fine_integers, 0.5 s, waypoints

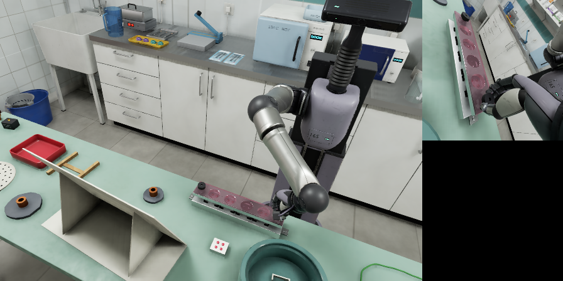R 470 -53 76, 0 1 -100, -82 -57 -1, 18, tips 13 24 104, 20 55 105, 5 56 105, -9 36 48. Base. Camera 1072 -44 765, -74 -30 -61, -42 91 5
46985,-5328,7603,-27813,14477,8,1816,1342,2447,10429,2040,5493,10473,478,5553,10519,-855,3559,4769,0,0,0

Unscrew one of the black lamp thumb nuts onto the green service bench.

46932,-5404,7642,-30969,-5140,44,343,1283,4264,9821,1853,4667,10252,462,4553,10129,-851,3528,4786,-1,5,4
